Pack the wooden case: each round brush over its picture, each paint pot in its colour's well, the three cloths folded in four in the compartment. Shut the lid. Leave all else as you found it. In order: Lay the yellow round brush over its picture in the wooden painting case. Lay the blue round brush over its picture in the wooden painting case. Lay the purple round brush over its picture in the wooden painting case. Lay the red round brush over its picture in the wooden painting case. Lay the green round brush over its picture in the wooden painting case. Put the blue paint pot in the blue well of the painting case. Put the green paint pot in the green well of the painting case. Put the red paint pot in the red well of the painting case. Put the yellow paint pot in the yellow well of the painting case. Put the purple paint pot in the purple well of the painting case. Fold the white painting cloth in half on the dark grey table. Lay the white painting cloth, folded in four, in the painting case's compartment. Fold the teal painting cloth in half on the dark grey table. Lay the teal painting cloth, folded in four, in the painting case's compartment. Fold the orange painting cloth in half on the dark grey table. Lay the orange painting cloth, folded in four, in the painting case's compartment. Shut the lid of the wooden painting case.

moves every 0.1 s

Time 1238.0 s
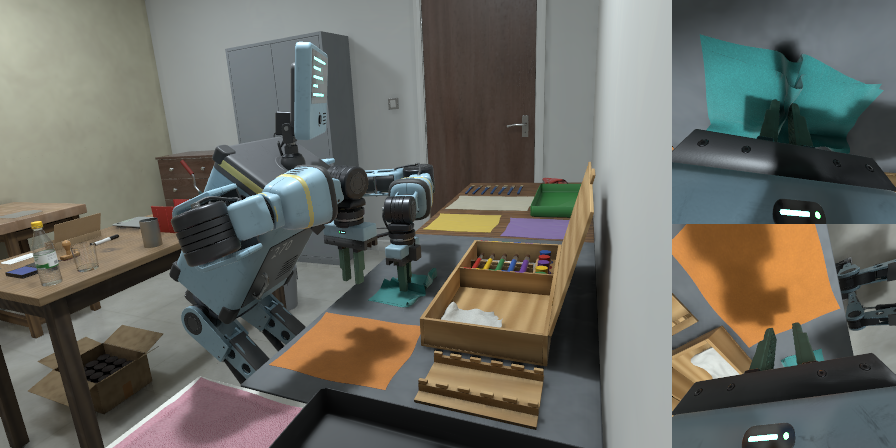C515 R501597489500600501424499565024e439552444 L534627540500600500555500583014e559567613

L501504501500500500497
hold
L500504501501500500497
L500504501
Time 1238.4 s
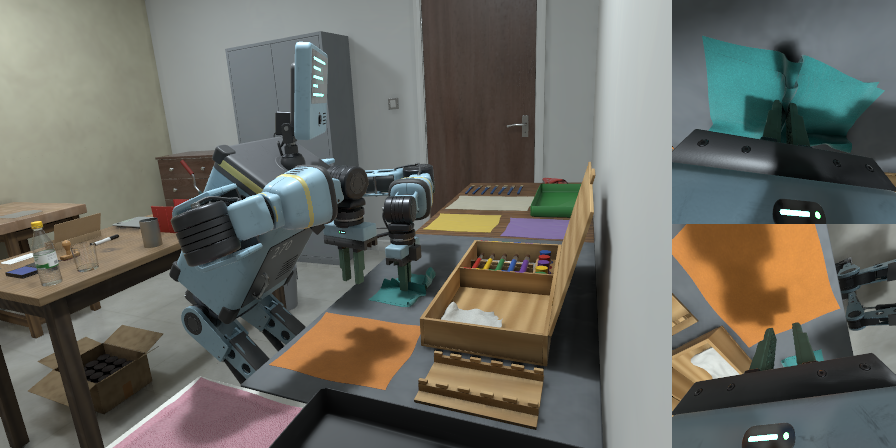C515 R501597489500600501424499565024e439552444 L534627540500600500555500583008e559567613

L501504501500500500497
hold
hold
hold
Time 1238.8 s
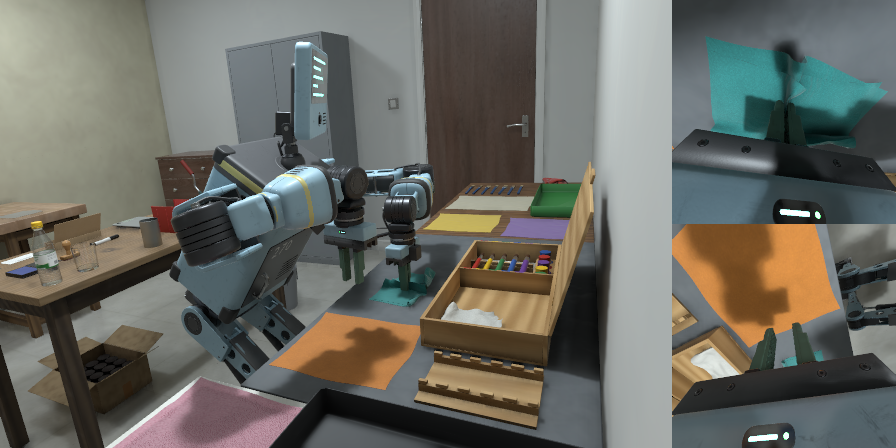C515 R501597489500600501424499565024e439552444 L534627540500600499555501583003e559567614

L500504501501500500497
hold
hold
L500504501500500500507
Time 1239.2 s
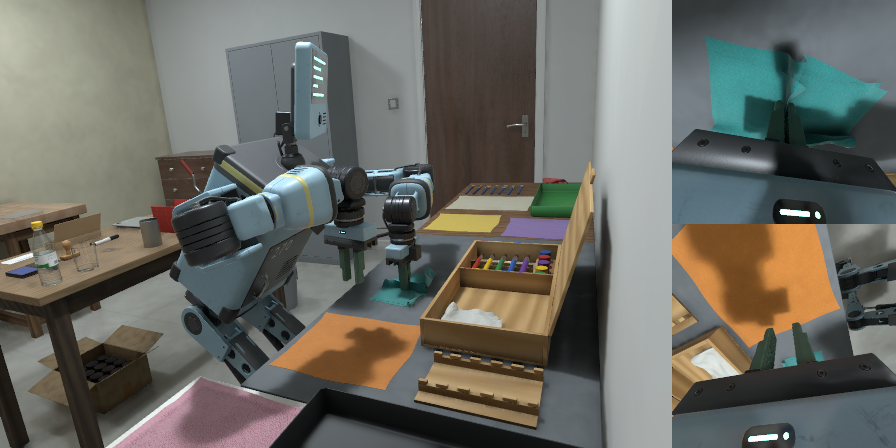C515 R501597489500600501424499565024e439552444 L534627540500600500555500583003e559567613

hold
hold
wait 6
L500501501500500500490
L500502501501500500500
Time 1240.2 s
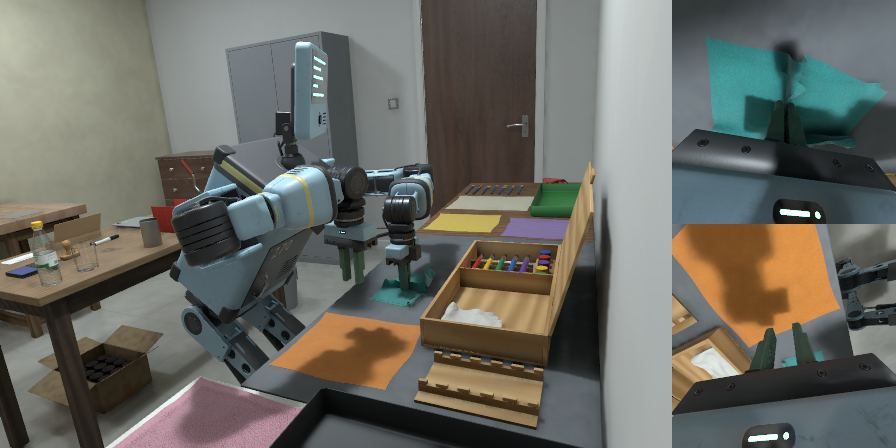C515 R501597489500600501424499565024e439552444 L534627540500600499555501583003e559567614

L501500501
L501496501
L500492501
L500489500
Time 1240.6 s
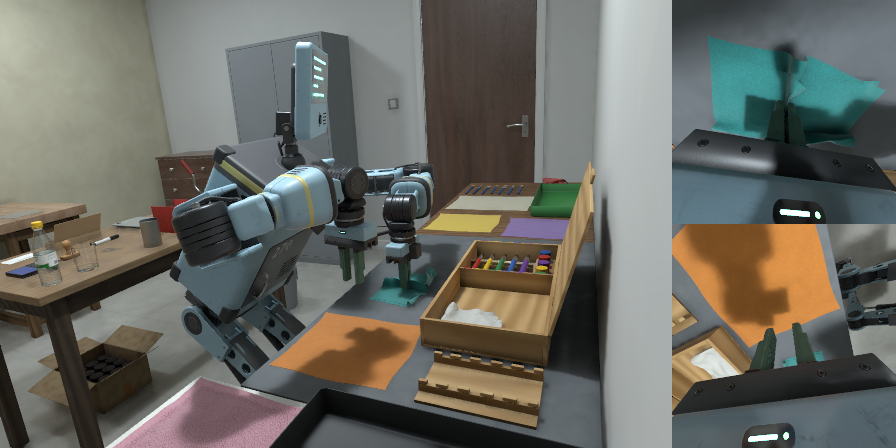C515 R501597489500600501424499565024e439552444 L534625541500600500555500583002e559566614

L500488500
L500487500
L500486500
L500487500
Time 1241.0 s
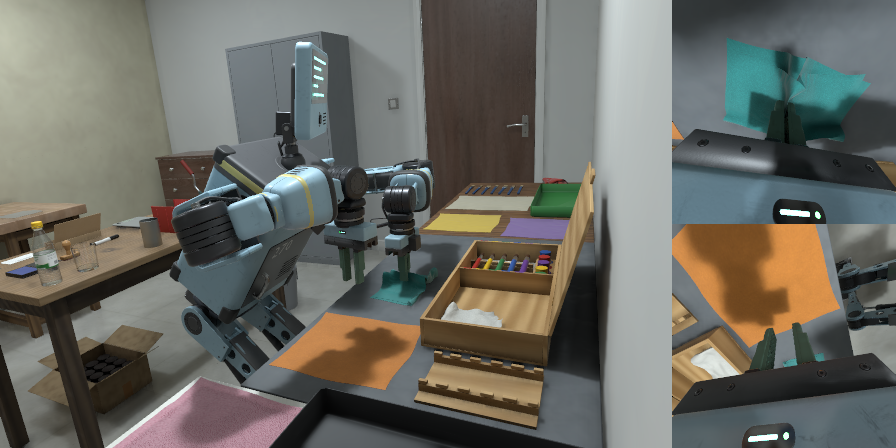C515 R501597489500600501424499565024e439552444 L534619541500600500555500583002e559563614

L500487500
L500486500
L500487500
L500487500
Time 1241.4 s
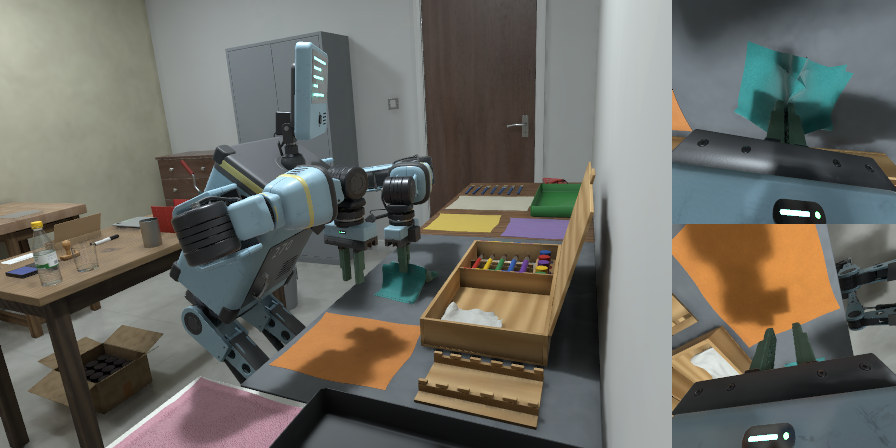C515 R501597489500600501424499565024e439552444 L534613541500600500555500583002e558560614

L500487500
L500487500501499500500
L501490500
L500493500500500500500
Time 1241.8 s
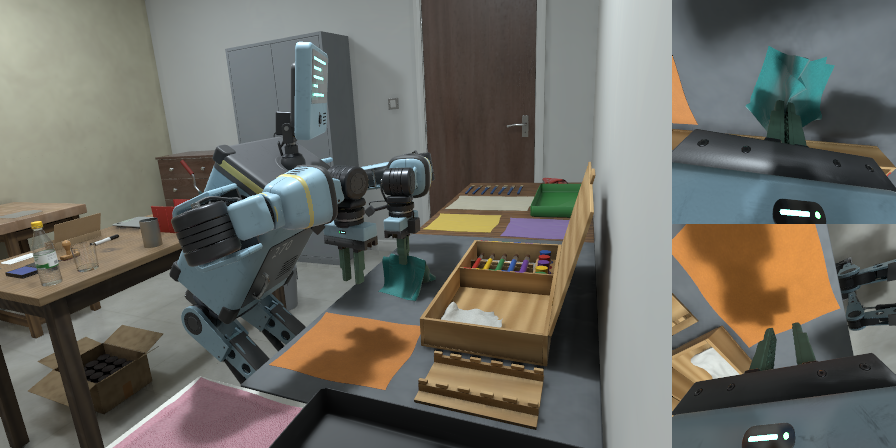C515 R501597489500600501424499565024e439552444 L534608541500600501555499584002e558558614

L500496500
hold
hold
hold
L500498500
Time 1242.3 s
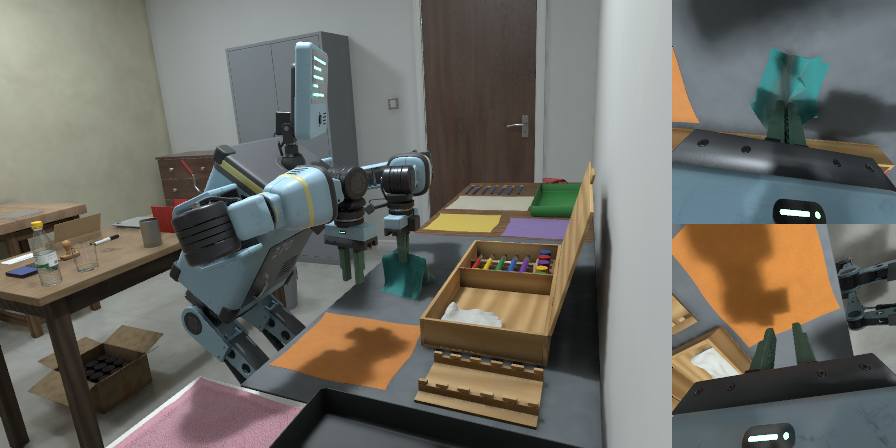C515 R501597489500600501424499565024e439552444 L534607541500600501555499583002e558557614

L500496500
L500492500
L500488500500499500500
L500484500
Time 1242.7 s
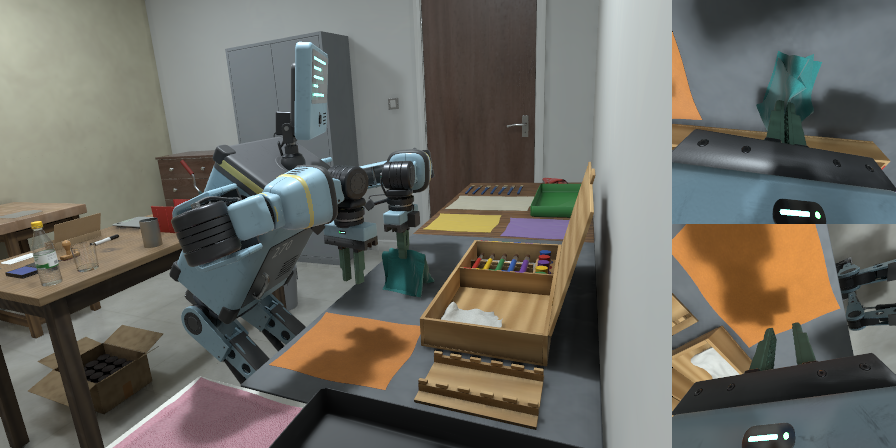C515 R501597489500600501424499565024e439552444 L534604541500600501555499584002e558555614

L500481500500499500500
L501477499500499500500
L501476499500498500500e497485501
L500475500e496484499
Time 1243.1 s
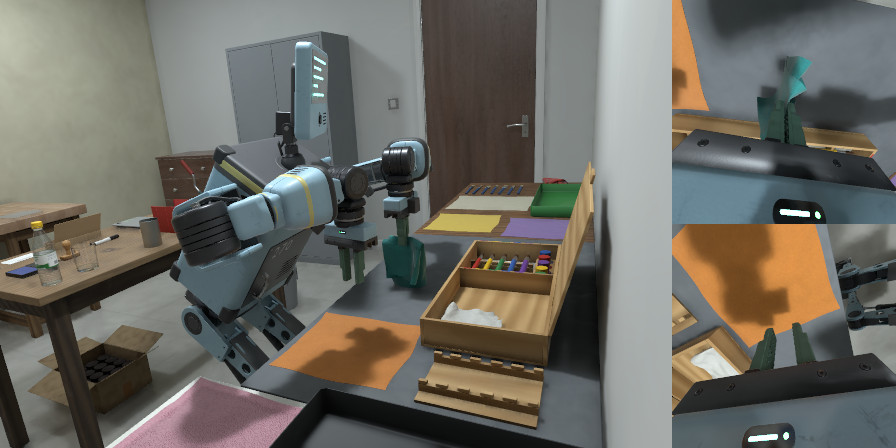C515 R501597489500600501424499565024e439552444 L534595541500600501553500585002e557550614

L500474500500499500500e496485500
L500475500500499500500
L500475500500499500500
L501477500
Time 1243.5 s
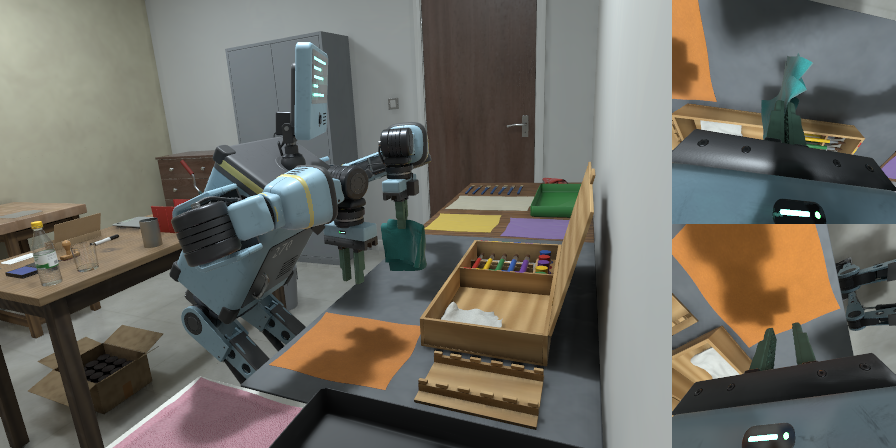C515 R501597489499600501424499564024e439552444 L534584541500600500552500586002e555544613

L501479500500499500500
L500483500500498500500
L500487500
L501491499
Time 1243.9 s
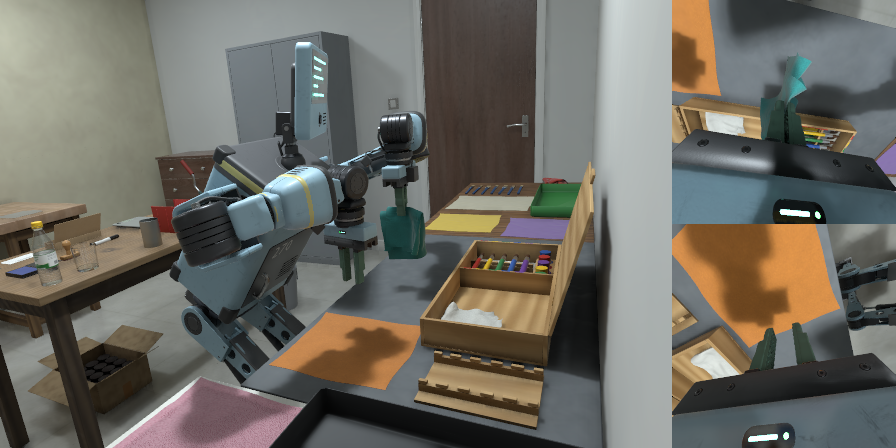C515 R501597489500600501424499565024e439552444 L535575541500600500550500587002e553540613

L500494500
L500498500
hold
hold
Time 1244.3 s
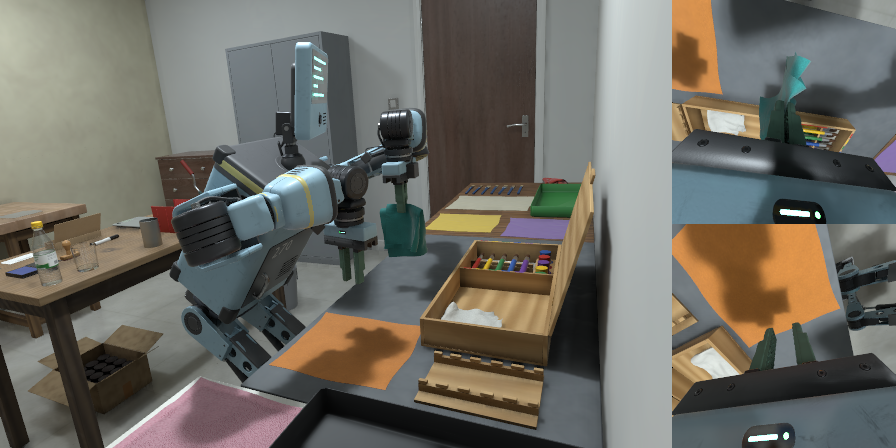C515 R501597489500600501424499565024e439552444 L535573540500600500550500587002e553540612

hold
hold
hold
B500497500
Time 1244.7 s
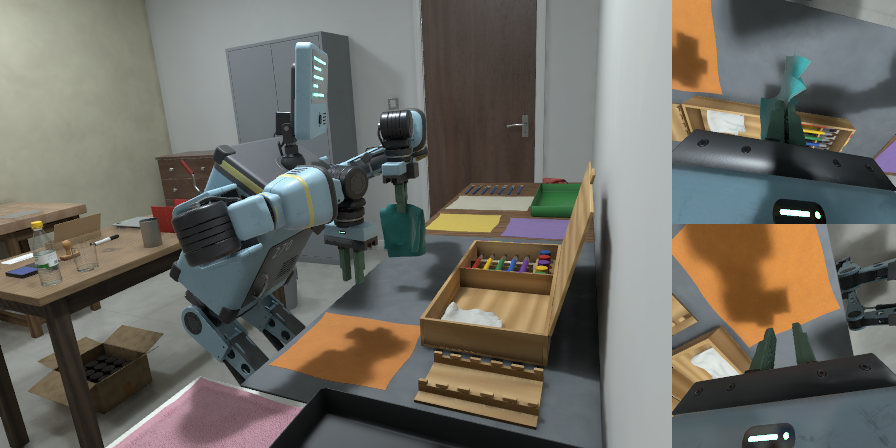C515 R501597489500600501424499565024e439552444 L535573540500600500550500587002e553540612

B501493500
B501488500
B501484500
B501481500
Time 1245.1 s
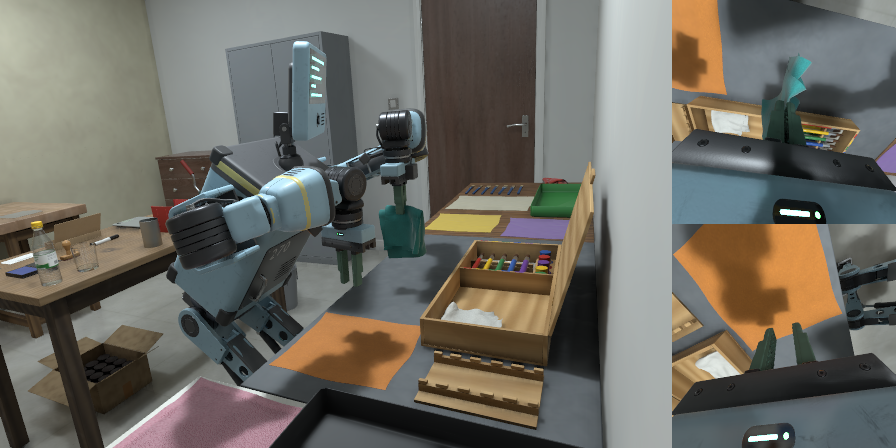C515 R499597484499600500424499565024e437552439 L533573536500600500550500587002e551540608

B502478500
B502474500
B503471500
B503469500
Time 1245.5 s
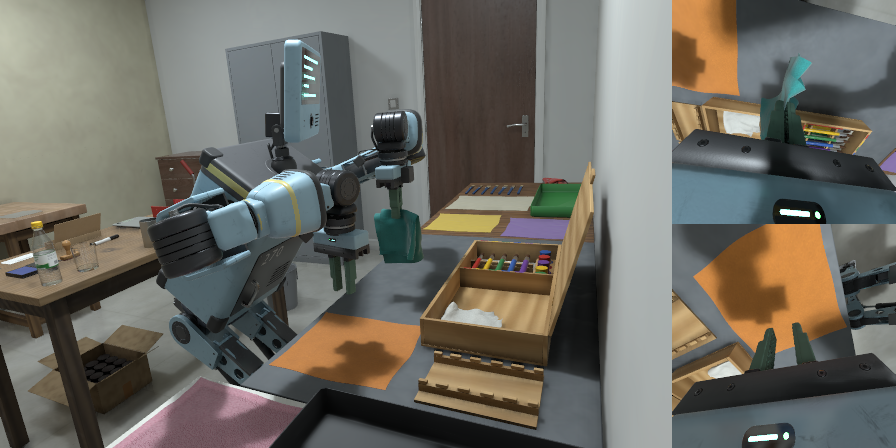C515 R495597474500600500424499565024e433552429 L529573526500600500550500587002e547540598

B503467500
B503465500
B503463499
B503462499
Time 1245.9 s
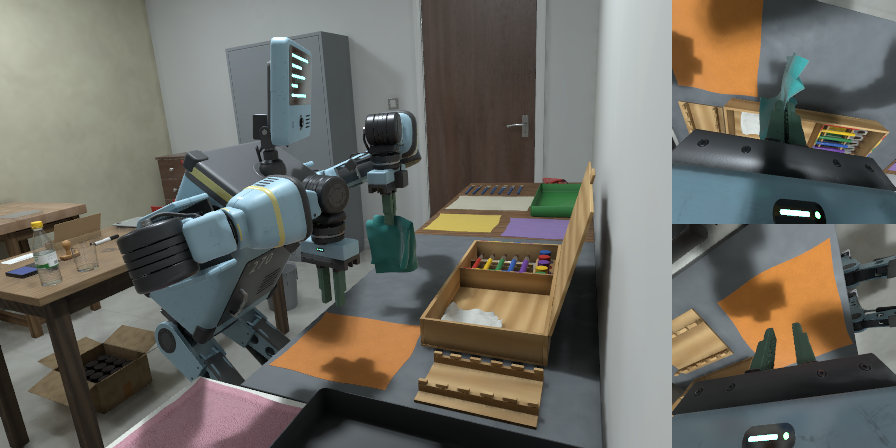C515 R489597460500600500424499565024e427552414 L523573511500600500550500586002e541540583

B503463500
B503463500
B503463500
B503464500
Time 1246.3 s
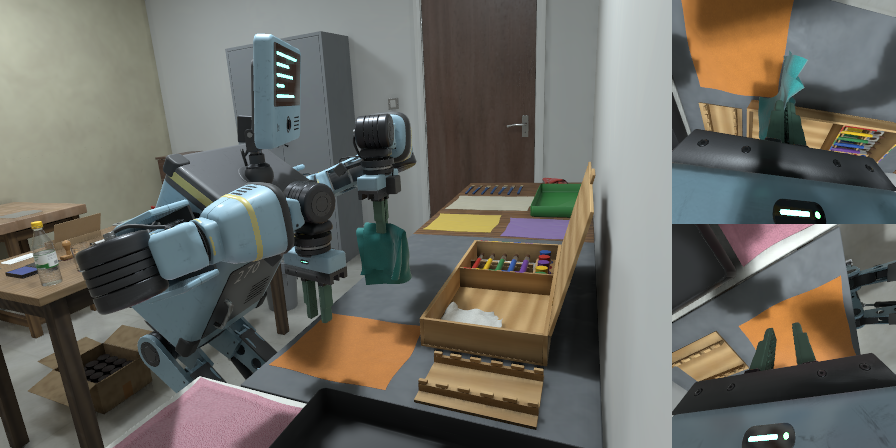C515 R483597444500600500424499565024e421552399 L517573496500600500550500586002e535540568

B503466500
B502468500
B502470500
B502473500
